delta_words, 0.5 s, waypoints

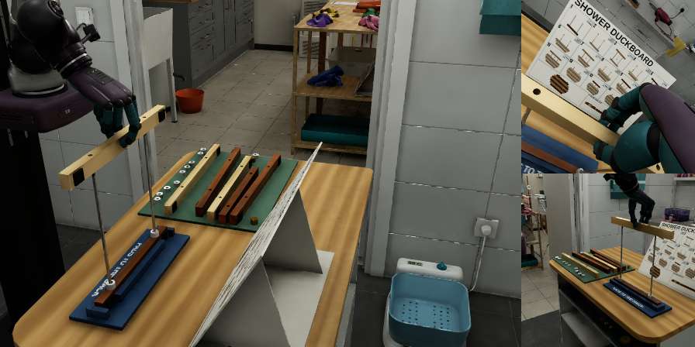R -261 375 921, 0 100 1, 95 0 -30, 13, tips 16 32 124, 24 60 125, 7 61 125, -10 43 56, -22 42 51. Base. Camera 689, 0 44 90, 100 0 0

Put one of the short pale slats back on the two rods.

R down 181 tipaway 0 close 13t503516495i498489496m500493497r500500500l501500500 B500500500
